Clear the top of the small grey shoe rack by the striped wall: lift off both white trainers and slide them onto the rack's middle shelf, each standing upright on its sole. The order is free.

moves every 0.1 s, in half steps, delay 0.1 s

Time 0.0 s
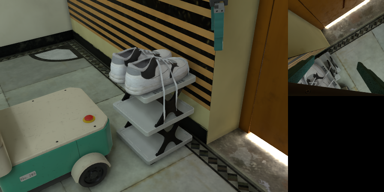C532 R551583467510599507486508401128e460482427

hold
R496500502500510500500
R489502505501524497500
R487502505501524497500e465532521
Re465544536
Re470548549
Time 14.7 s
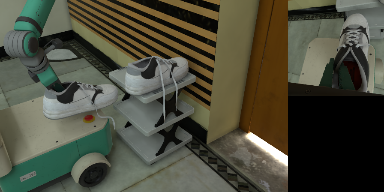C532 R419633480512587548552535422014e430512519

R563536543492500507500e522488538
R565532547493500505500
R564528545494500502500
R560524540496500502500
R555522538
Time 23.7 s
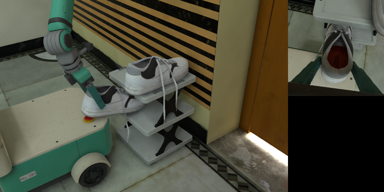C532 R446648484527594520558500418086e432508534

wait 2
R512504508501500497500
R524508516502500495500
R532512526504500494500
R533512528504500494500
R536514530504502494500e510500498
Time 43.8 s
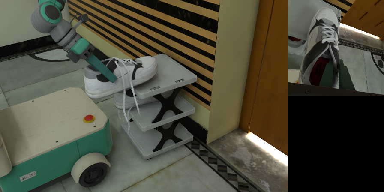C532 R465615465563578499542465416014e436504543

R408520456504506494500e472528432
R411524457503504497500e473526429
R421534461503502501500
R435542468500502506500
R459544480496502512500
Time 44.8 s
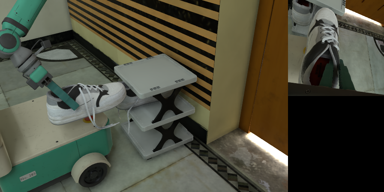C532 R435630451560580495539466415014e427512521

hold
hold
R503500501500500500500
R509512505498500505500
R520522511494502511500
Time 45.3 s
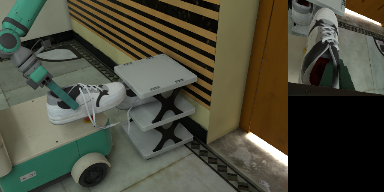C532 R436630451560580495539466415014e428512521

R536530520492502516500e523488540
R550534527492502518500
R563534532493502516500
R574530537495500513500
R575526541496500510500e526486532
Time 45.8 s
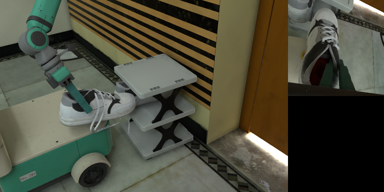C532 R446639456547587488543465417014e432509532

R572524538497500508500e527488524
R568522533e521492513
R560522531501500502500e516496507
R554518527e513498501
R547518526e510500498
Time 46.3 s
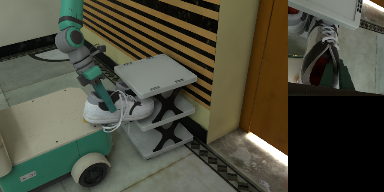C532 R465646465541590484545465418014e438506537

R536514520
R524512512500498500526
R513506505
R508502503
hold
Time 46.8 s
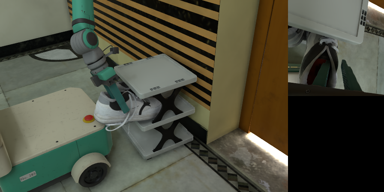C532 R473650470540590484546465419040e440506537

hold
R500500500
hold
hold
R493484503
R485466506
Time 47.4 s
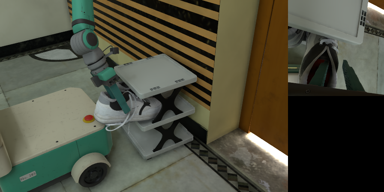C532 R474650470541590485546465419040e440506536

R478450509
R474442511e510474550
R473440513509502501500e517476541
R474444515519502503500e519484525
R473450513526502506500e518494506
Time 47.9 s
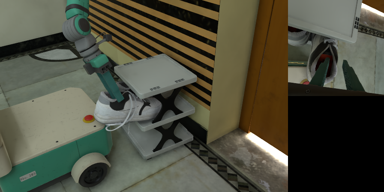C532 R468637473540591487546467417040e442501547

R472458511531502507500
R469470508531502507500e487514479
R465480504528502506540e468520474
R469488498524502505540e473520472
R477492496517502504540
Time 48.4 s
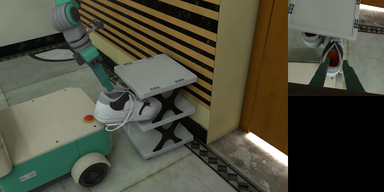C532 R460627475535593509545492411052e441502546

R488496498509500501521
hold
hold
hold
hold
hold
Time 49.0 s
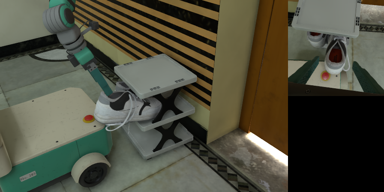C532 R456626475534593516545499411101e439504542

R501520502
R501544502501500502500
R503562503
R508570503500502500500
R508570503e496516458
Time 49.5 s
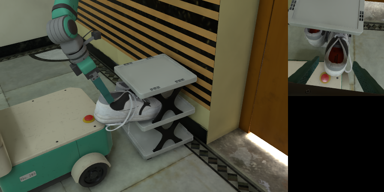C532 R457636475533593517545500411101e438506538

R507562501e499514460
R507546501
R505532502
R503516501
hold
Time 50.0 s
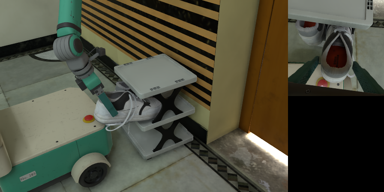C532 R459649476533593516544500410101e436510528

R500500500
R500500500500500500460
R500500500500500500460
R500500500500500500460
R499500498500500500490
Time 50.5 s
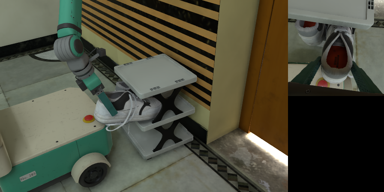C532 R459650476533593516544500410086e436510527

R499498498500500500490
R500498500500500500490
hold
R500500500
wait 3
R512502504
R523504508501500497500
R533506512502500495500
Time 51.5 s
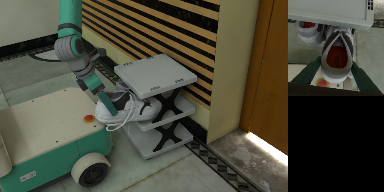C532 R461650476534593517544500410086e436510527

R532506510
R531506513502498495500
R529504512
R530504516500500496500
R531504518502500495500e510500498
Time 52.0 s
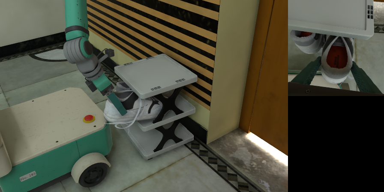C532 R469652479536591518545500411086e436510526

R516502508
R505500502
hold
hold
hold
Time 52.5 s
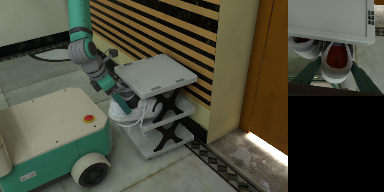C532 R472652481537591519545500411086e437510525

hold
hold
R500496500
hold
hold
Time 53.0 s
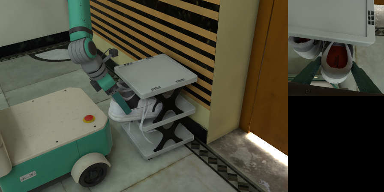C532 R472652481537591519545500411086e438510525

hold
hold
hold
hold
hold
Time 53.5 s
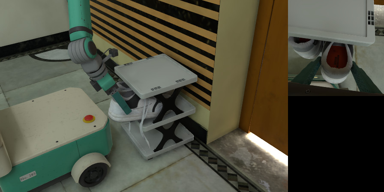C532 R472652481537591519545500411086e438510526

hold
hold
hold
hold
hold
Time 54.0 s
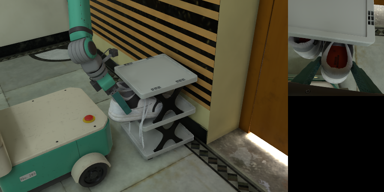C532 R472652481537591519545500411086e438510526

hold
hold
hold
hold
hold
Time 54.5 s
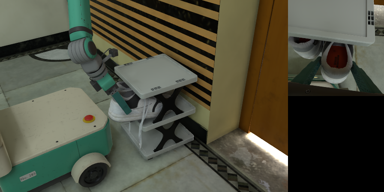C532 R472652481538591519545500411086e438510526

hold
hold
hold
hold
hold
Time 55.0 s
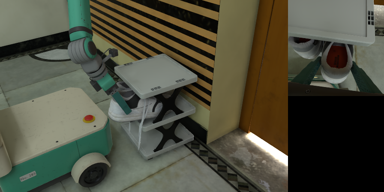C532 R472652481538591519545500411086e438510526

hold
hold
hold
hold
hold
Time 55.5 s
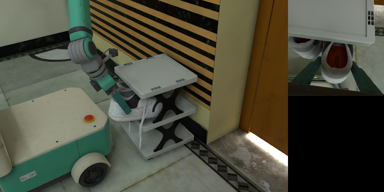C532 R472652481538591519545500411086e437510526

hold
hold
hold
hold
hold
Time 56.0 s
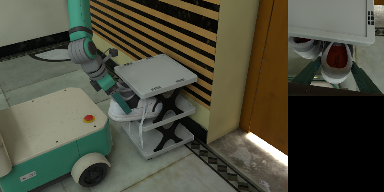C532 R472652481538591519545500411086e438510526

hold
hold
hold
hold
R503500501
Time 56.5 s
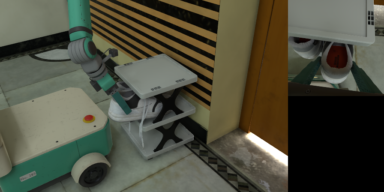C532 R472652481538591519545500411086e438510526

R513502505501500497500
R524506512501500493500
R527514513504500490500
R522522512507500486500
R521526509508500484500e471516434
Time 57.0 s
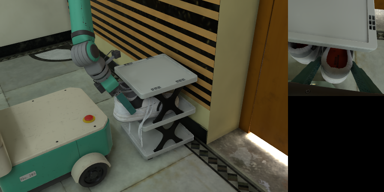C532 R476655483542588521545500411086e437511523

R522524511508500484500e471514434
R527514513504500490500
R533506517502500495500
R533502517
R527500513500500500510
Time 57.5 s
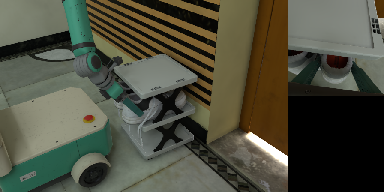C532 R484659487550583526545501411086e433514510

R516498508
R506498504499502498500
hold
R500500500
hold
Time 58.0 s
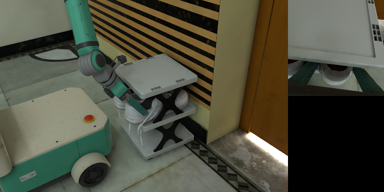C532 R487659488551582525544500410096e433514510

hold
hold
hold
R491484495
R480464489
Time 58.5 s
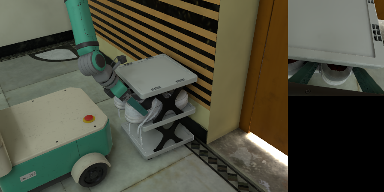C532 R486659488551582525544500410096e433514510

R468448485
R461436479e506486567
R457420479e507482569
R457410479e504480568
R465410484e503480559
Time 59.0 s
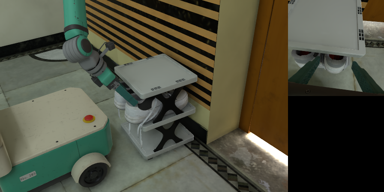C532 R477641483551582525544500410096e434510527

R476414488e503482550
R484428493e503484540
R491444495e502488527
R497468497
hold
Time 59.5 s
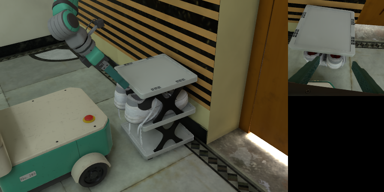C532 R471622481550583525544500410096e435505540

hold
hold
hold
hold
hold
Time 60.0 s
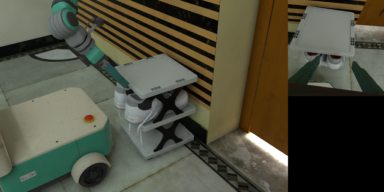C532 R471622481551582525544500410096e435505540

hold
hold
hold
hold
hold
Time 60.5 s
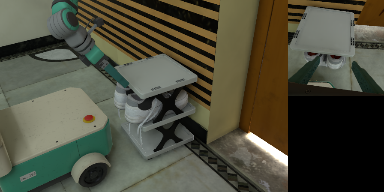C532 R471622481551582525544500410096e435505540

done
